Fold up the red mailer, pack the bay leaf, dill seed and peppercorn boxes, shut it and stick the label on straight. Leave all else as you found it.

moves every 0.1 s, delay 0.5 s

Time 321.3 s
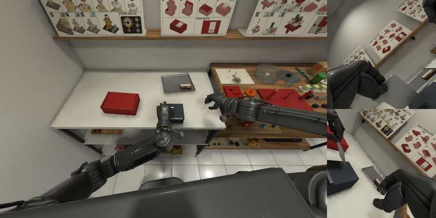C554 R559621342487595528461469587017t512525604i518554605m503554605r489555603l477557592e625556264 L504623340501564577499577436000t513465603i518457605m504456605r489460602l477459592e433621261 E492554

B527527500
B518518500
B509509500
Lt500494498i499507497m500503498r500501500
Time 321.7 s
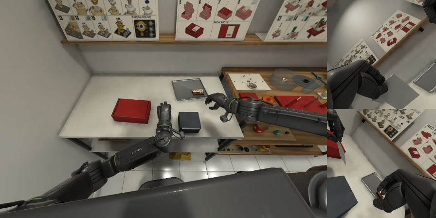C554 R560621342487595528461469587017t512525604i518554605m503554605r489555603l477557592e626556263 L505623339501564576499576436000t513465603i518457605m504456605r489460602l477459592e435621260 E492554

hold
hold
hold
hold
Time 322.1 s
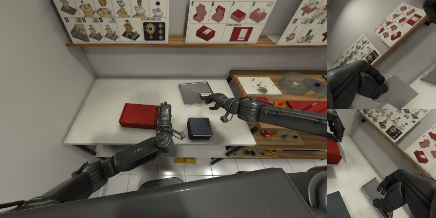C554 R560621341488595528461469587017t512525604i518554605m503554605r489555603l477557592e627556262 L505623339501564576499576436000t513465603i518457605m504456605r489460602l477459592e435621260 E492554

hold
hold
hold
R491500501500498500500 L491500500
